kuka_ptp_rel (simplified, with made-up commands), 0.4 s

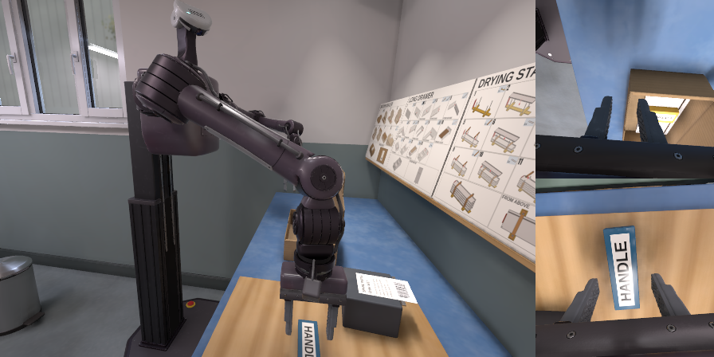R joints 89 55 -122 64 -59 13 10, 515 -477 67, 0 0 -100, -100 -4 0, 63. L joints 61 69 -72 112 -68 6 40, 416 209 150, 0 -42 -91, 100 0 0, 30. Torso joints 778. Base. Camera 497 -876 437, -16 96 -22, 98 17 3

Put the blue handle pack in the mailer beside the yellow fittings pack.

R: PTP_REL {A1 -0.16, A2 -0.30, A3 0.10, A4 -0.14, A5 0.04, A6 -0.01, A7 0.19}
